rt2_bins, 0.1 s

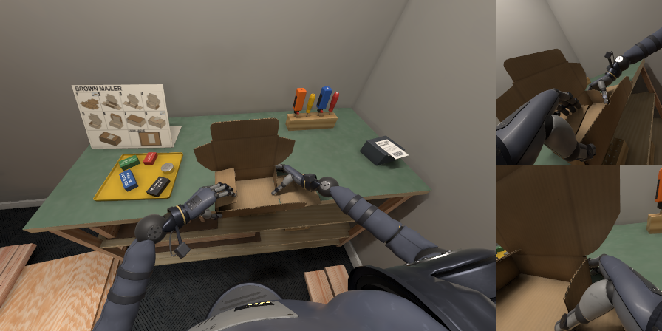R 514 -211 900, 17 77 -61, 98 -6 20, 96, tips 22 -13 123, 21 106 124, 4 106 126, -12 107 122, -28 104 102. L 408 -5 964, 19 -58 -79, -49 64 -59, 71, tips 16 -4 124, 21 -90 125, 4 -89 125, -12 -90 122, -27 -92 108. Base. Head -13 49. Camera 125 -17 1475, 64 -15 -75, -23 -97 0

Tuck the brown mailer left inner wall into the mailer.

0 128 128 128 128 128 128 1 129 128 128 128 128 128 128 128 128 128 128 128 128 128 128 128 127 126 148 128 135 71 128 128 128 128 128 128 128 128 128 128 128 128 128 128 128 128 128 128 128 128
